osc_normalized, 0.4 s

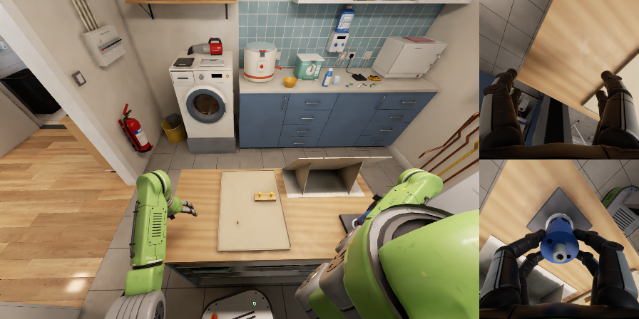R 255 -633 969, 0 0 -100, -53 85 0, 39, tips 19 -27 146, 18 28 145, -18 29 146, -18 -27 145. L 454 153 979, 0 0 -100, 31 -95 0, 126, tips 18 74 147, 18 -74 147, -18 -74 147, -18 74 147. Base. Camera 107 -18 1653, 66 -18 -73, -26 -97 0

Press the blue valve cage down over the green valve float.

[0.006, -0.013, 0.099, 0.000, 0.000, 0.000, 0.62, 0.000, 0.000, 0.000, 0.000, 0.000, 0.000, 0.000, 0.000, 0.000, 0.000, 0.000, 0.000, 0.005, -0.015, 0.000, 0.000, 0.000, 0.000, -1.00, 0.000, 0.000, 0.000, 0.000, 0.000, 0.000, 0.000, 0.000, 0.000, 0.000, 0.000, 0.000, 0.000, 0.000, 0.000]
